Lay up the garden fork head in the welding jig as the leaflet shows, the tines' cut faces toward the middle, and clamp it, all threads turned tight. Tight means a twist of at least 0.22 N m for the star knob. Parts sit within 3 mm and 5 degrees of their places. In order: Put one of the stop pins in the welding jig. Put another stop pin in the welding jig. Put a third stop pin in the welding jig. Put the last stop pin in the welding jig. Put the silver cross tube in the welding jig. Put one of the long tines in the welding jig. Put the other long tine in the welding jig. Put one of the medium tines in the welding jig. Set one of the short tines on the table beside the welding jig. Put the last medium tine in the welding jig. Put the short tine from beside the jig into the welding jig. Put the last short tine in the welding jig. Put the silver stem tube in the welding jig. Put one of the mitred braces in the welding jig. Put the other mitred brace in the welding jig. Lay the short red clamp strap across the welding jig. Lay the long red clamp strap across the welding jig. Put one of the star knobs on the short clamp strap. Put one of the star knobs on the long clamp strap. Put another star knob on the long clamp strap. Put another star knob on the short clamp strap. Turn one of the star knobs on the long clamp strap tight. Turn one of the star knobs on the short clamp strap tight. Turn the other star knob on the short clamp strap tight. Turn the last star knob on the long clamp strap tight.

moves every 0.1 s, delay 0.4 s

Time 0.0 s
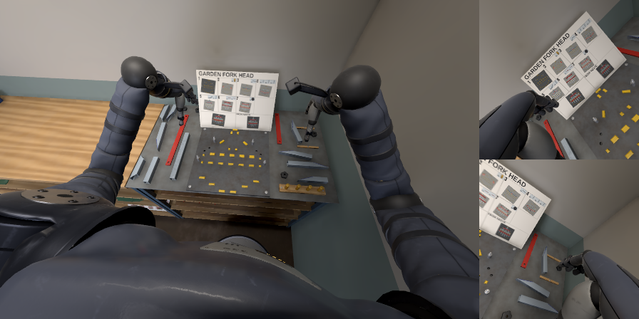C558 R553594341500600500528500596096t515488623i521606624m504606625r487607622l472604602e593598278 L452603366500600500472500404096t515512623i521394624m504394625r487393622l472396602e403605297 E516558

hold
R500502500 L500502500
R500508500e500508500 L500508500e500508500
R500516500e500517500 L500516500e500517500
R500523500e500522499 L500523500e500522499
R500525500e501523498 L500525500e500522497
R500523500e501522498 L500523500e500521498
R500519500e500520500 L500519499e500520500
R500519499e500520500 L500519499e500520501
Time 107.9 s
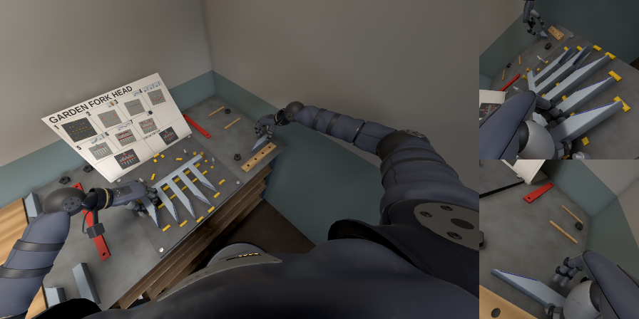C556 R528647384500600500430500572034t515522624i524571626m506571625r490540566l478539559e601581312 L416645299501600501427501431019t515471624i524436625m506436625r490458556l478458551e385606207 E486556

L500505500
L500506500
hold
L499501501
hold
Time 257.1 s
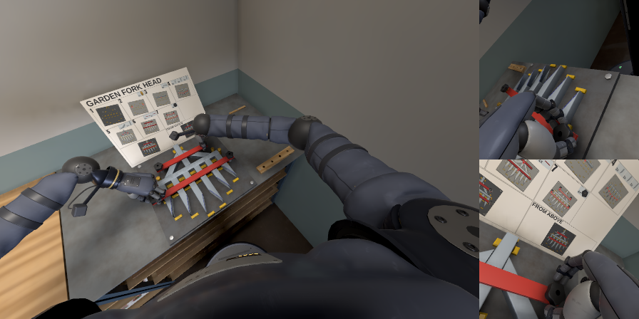C556 R457642369500600500460500592038t515520624i523573625m507574626r490540566l478539560e545583328 L421642303500600500400500493021t523472624i524436625m505434625r490458556l478458551e369584232 E486556

R500501501500498500500t500505500i500496501m500494500 Lt494486496i499506498m501507497
R500501501500496500500 L500498502t501500500i499500500m500501500
Rt500505500i500496500m500494500 Lt500502500i500499500m500499500
Rt500499500i500494500m500494500 L500498501t499503500i500498500m500497500
R501500500500501500500i500494500m500494500 Lt498503500i500497500m500496500
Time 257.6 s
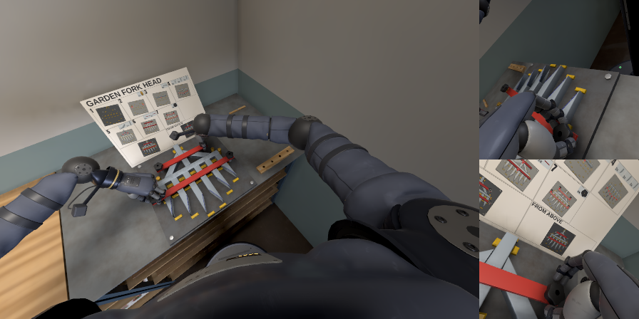C556 R457642369500600500460500592038t515520624i523573625m507574626r490540566l478539560e545583328 L421642303500600500400500493022t523472624i525436625m506434625r490457556l478458551e369584232 E486556

Ri500495500m500499499 Lt496506500i500493500m500493500r500501502l500501501
R500500499500501500500t500508499i500498499m500496498 Lt493506500i499493500m500496500r500502506l501502505
R501500499500504500500t501520495i499493497m499491496r500500497l501501498e497498500 Lt493503500i499495500r500501504l500501504
R501500499500519500500t502528492i498488496m499487495e487500498 L501499499i499499500m501500500r500501503l501502504
R500500500500534500500i498487496m499486494r500500497l501501497 Lr500501505l500501504
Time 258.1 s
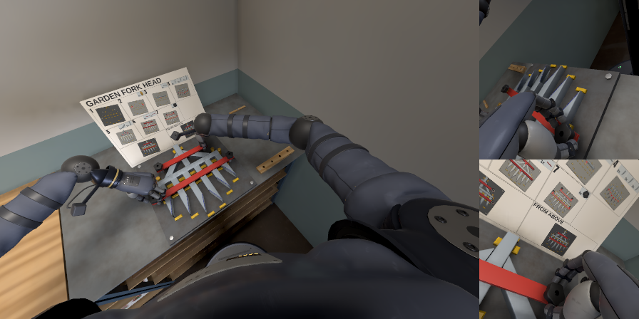C556 R457642369500600500457500590030t515521625i523566626m507566626r490540566l478539560e546583328 L421641303500600501400500494030t524476624i525432626m506430625r490457556l478458551e369584232 E486556

R500500500500540500500t505527491i498486495m499484493r500500497 Lt499499500l501501504
R502500500500541500500t508529491i498487496m499483493r500500497l500500498 Lr500500504
R502500500500536499500t511529491r500500497l500500498e464498490 Lt499500500
R502500499500530499500t512529490i498489496r500500497l500500498e468490494 Lt499500500
R502499499500524499500 Ll500500501
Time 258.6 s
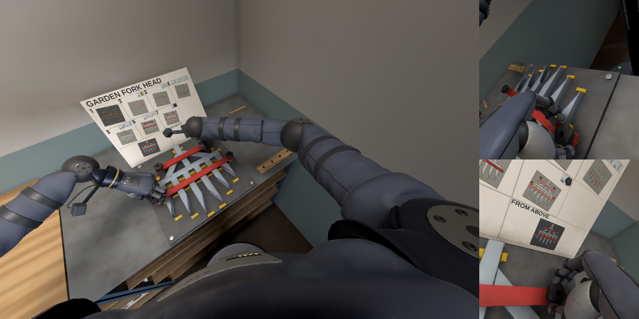C556 R456642369500600500491500600026t510525624i524564625m507566626r490540563l479540557e540584327 L421641303500600501400500494038t516480624i524426626m506427625r490460563l479461557e369584232 E486556

R502499499500518500500t514529490m498482492r500501497l500501498
R502499498500510500500
Rt516528490l500501498
hold
Ri496487495r500501499l500501498
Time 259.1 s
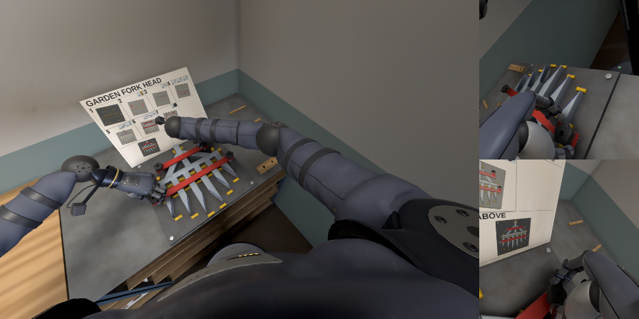C556 R457642369500600500546500589025t508525624i524563625m507567626r490540559l479540554e523583322 L421641303500600500400500494038t515480624i524427626m507427625r490460566l479461559e369584232 E486556

hold
R502499500t515527490r500501499
hold
L501499498
hold
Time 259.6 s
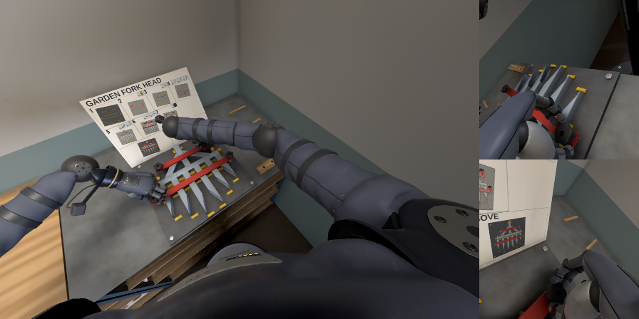C556 R457642369500600500550500586024t511526623i525564625m505567626r490541557l478542551e520583321 L421641303500600500400500494038t515480624i524427626m507427625r490460566l479461560e369584232 E486556

hold
Rt514528490r499501500 L501500500
hold
Rt507515497i498493498m500491497
R502498500t499500500i500499500m500499500r501499500
Rt499499500i500501500m500501500
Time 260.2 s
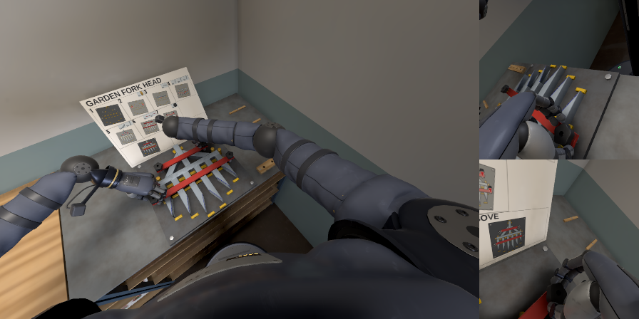C556 R457642369500600500550500587024t513526624i524564625m505566626r490542556l478542551e521583321 L421641302500600500400500494038t515480624i524427626m507427625r490460566l479461560e369584231 E486556

R501497499t500498500i500503500m500503500
Rt501498500i500504500m500504500
Rt501496500i499506500m500506500r500499502l500499501
Rt501497500i499506500m501504500r500499504l501498505
Rt501498500i499504500l500499504
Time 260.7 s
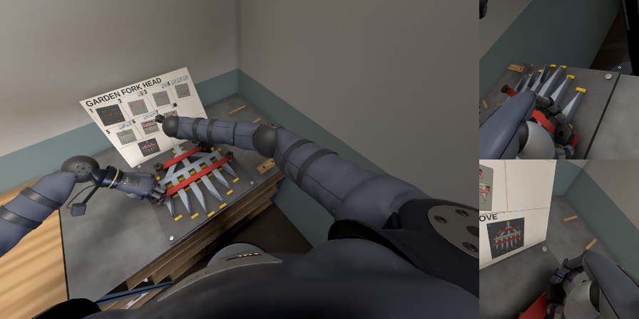C556 R457642369500600500551500586029t512523624i525566625m505567626r491542556l478542550e520583321 L421641303500600500400500494038t515480624i524427626m507427625r490460566l479461560e369584232 E486556

Rt501500500r499499506l501498504
Rl500499504
R501499500t501496500i500504500m500504499r500500504l501499504 L500498500t500504500i500496500m500496500
R501493500t501488500i500512500m500513499r500500502l500500503 L500493500t500513500i500488500m500487500
R501485500500499500500t501480500i500520500m500520499r500500502e504487507 L499485499t500520500i500480500m500480500
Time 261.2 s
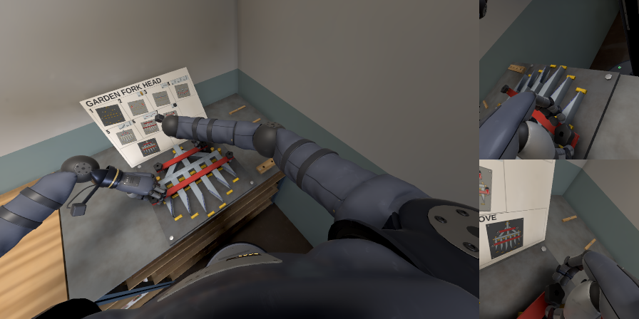C556 R457641369500600500551500586039t514520624i524573625m506573626r491541560l478540554e520582321 L421641303500600501400500494038t515480624i524427626m507427625r490460566l479461560e369584232 E486556

R507478497500496500500m500516500e516481514 L494476497t500517500
R516473494500491500500e531483518 L487470495m500491500
R530473490499484500500 L476466492
R541475486499478500500 L466465490
R548479482500474500500 L464469488
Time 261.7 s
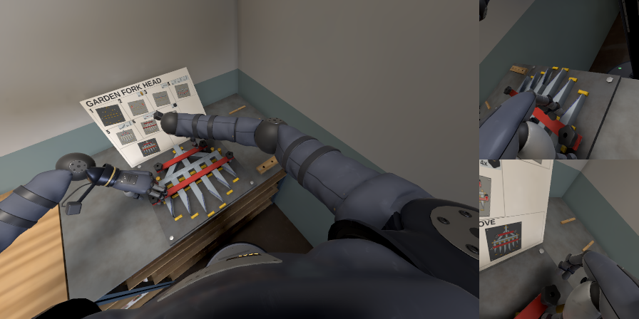C556 R457637369500600500550500587069t515505624i524589625m506589625r490540565l478539559e521580323 L420636302500600500400500494068t515495625i524411626m507411625r490460566l479461560e368583232 E486556

R551482480500471500500 L466474488
R553483480499470500500 L473481491
R552483481499471500500 L482488495
R547485483499473499500 L491494498
R541487485499476499500
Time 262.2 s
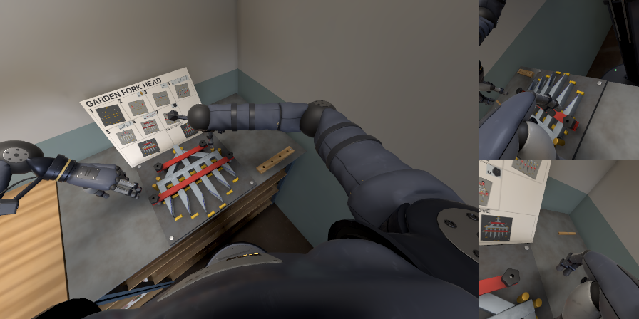C556 R477624361500600501514499599080t515499624i524594625m506594625r490540566l478539559e550573331 L404619297500600501400500494080t515501624i524406626m507406625r490460566l479461560e363571224 E486556

R530490489499483500500
R519494493500489500500
R509497496500494500500
R503499499
hold
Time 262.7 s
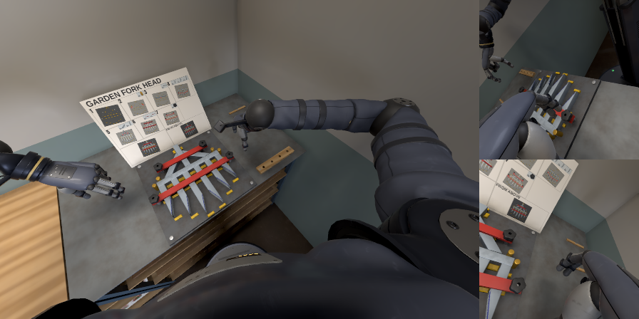C556 R502616352500600500466500594080t515499624i524594625m506594625r490540566l478539559e589567324 L398614295500600501400500494080t515501624i524406626m507406625r490460566l479461560e362566220 E486556

hold
hold
hold
hold
hold
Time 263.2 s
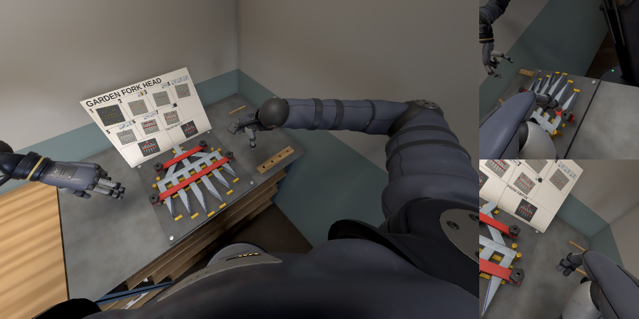C556 R506615351500600500459500591080t515499624i524594625m506594625r490540566l478539559e597565320 L398614295500600500400500494080t515501624i524406626m507406625r490460566l479461560e363566220 E486556

hold
hold
hold
hold
hold
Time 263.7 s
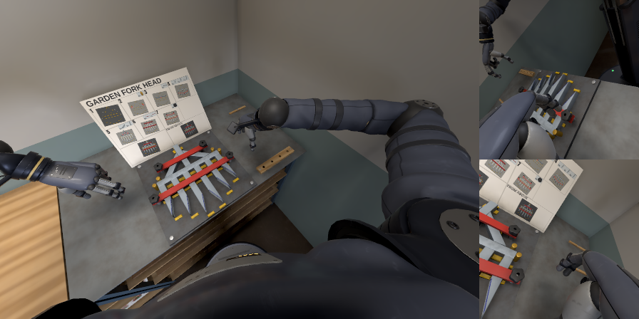C556 R506615351500600500459500591080t515499624i524594625m506594625r490540566l478539559e597565320 L398614295500600501400500494080t515501624i524406626m507406625r490460566l479461560e363566220 E486556

hold
hold
hold
hold
hold
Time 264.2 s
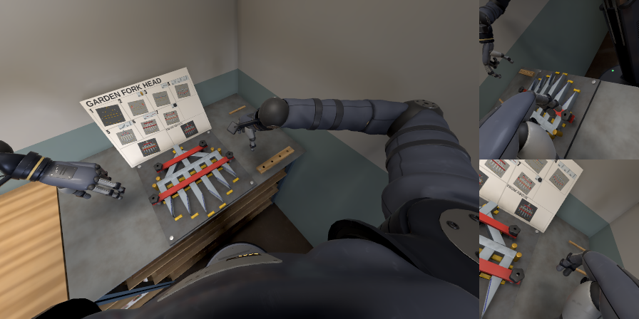C556 R506615351500600500459500591080t515499624i524594625m506594625r490540566l478539559e597565320 L398614295500600501400500494080t515501624i524406626m507406625r490460566l479461560e363566220 E486556

done
